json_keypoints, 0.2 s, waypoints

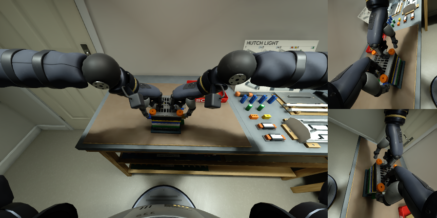R 398 -62 151, 0 0 -100, 49 87 0, 21, tips 15 21 124, 15 72 125, 7 44 74, -10 40 66, -21 39 59. L 402 41 150, 0 0 -100, -65 76 0, 22, tips 16 -21 124, 15 -72 125, 7 -44 74, -10 -40 66, -21 -39 60. Base. Head 0 48. Camera 128 0 467, 67 0 -74, 0 -100 0
{"right": {"points": [397.0, -61.7, 271.1, 387.5, -80.4, 151.1, 407.6, -44.2, 151.0], "thumb": [15.1, 21.4, 124.2], "index": [15.0, 72.0, 125.4], "middle": [6.5, 43.7, 74.4], "ring": [-9.9, 40.3, 65.7], "little": [-21.2, 39.1, 59.2]}, "left": {"points": [402.3, 41.4, 270.3, 388.8, 57.3, 150.3, 415.7, 25.5, 150.3], "thumb": [15.5, -21.4, 124.3], "index": [14.9, -72.3, 125.3], "middle": [6.6, -43.7, 73.7], "ring": [-9.7, -40.5, 66.1], "little": [-21.4, -39.2, 59.7]}, "base": [0.0, 0.0, 0.000], "head": [-0.002, 0.837]}

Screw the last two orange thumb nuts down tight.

{"right": {"points": [398.1, -61.8, 271.0, 395.9, -82.1, 151.0, 401.2, -40.8, 151.1], "thumb": [15.2, 21.2, 124.2], "index": [14.9, 71.6, 125.4], "middle": [6.5, 43.7, 74.5], "ring": [-9.9, 40.2, 65.4], "little": [-21.2, 39.1, 58.5]}, "left": {"points": [403.3, 40.7, 271.0, 384.8, 50.6, 151.0, 421.5, 31.3, 151.0], "thumb": [15.6, -21.3, 124.3], "index": [14.8, -72.3, 125.3], "middle": [6.6, -43.8, 73.8], "ring": [-9.7, -40.5, 66.2], "little": [-20.8, -39.2, 59.1]}}
